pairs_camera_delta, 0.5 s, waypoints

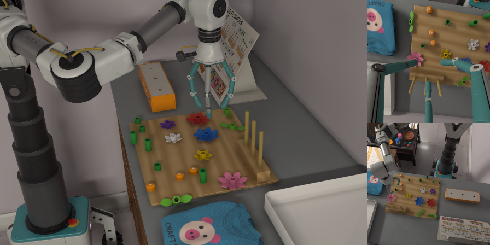R 75 -41 1372, 4 86 52, 15 -52 84, 60, tips 0 -35 200, 32 18 200, -32 18 200. Base. Camera 1709, -5 -86 -52

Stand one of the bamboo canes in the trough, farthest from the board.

position x=+95 y=-7 z=+88 rotation rx=+0.2 ry=+5.8 rz=+3.0 grip=-32 thumb thumb_x=+0 thumb_y=+18 thumb_z=-3 index index_x=-18 index_y=-10 index_z=-3 middle middle_x=+19 middle_y=-11 middle_z=-4 | base forward=+0 left=-1 turn_left=+0.0
